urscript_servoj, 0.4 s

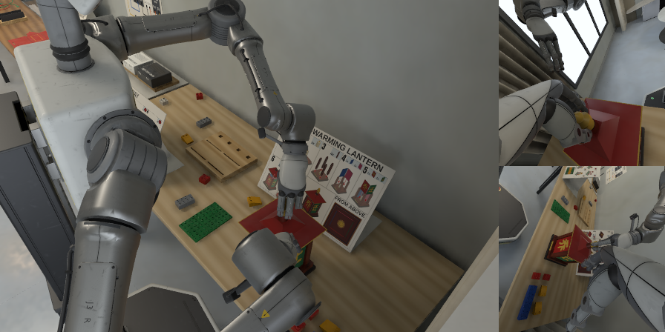R joints -46 53 43 136 -93 65 104, 289 -432 333, 42 -31 -85, 37 92 -15, 104, tips 9 -10 133, 25 112 135, 7 113 135, -11 113 131. L joints 95 13 -94 99 113 -36 -37, 419 -223 275, 0 0 -100, 58 82 0, 29, tips 14 -26 134, 26 -71 136, 7 -71 136, -10 -43 71. Torso joints 864. Base. Camera -26 -752 1031, 40 63 -67, 85 -53 1
servoj([-0.8004, 0.9320, 0.7477, 2.3655, -1.6197, 1.1431, 1.8138]) # right
rq_move(0) # right
set_thumb([0.009, -0.010, 0.133]) # right
set_index([0.025, 0.112, 0.135]) # right
set_middle([0.007, 0.113, 0.135]) # right
set_ring([-0.011, 0.113, 0.131]) # right
servoj([1.6566, 0.2330, -1.6401, 1.7224, 1.9780, -0.6204, -0.6459]) # left
rq_move(183) # left
set_thumb([0.014, -0.026, 0.134]) # left
set_index([0.026, -0.071, 0.136]) # left
set_middle([0.007, -0.071, 0.136]) # left
set_ring([-0.010, -0.043, 0.071]) # left
set_torso([0.864])
set_base([0.000, 0.000, 0.0000])

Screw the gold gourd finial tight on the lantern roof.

servoj([-0.8010, 0.9319, 0.7484, 2.3670, -1.6201, 1.1433, 1.8147]) # right
servoj([1.6516, 0.2339, -1.6355, 1.7197, 1.9813, -0.6267, -0.6571]) # left
rq_move(228) # left
set_thumb([0.018, -0.060, 0.123]) # left
set_index([0.024, -0.054, 0.130]) # left
set_middle([0.006, -0.058, 0.130]) # left
set_ring([-0.010, -0.043, 0.068]) # left
set_base([0.000, 0.000, 0.0001])
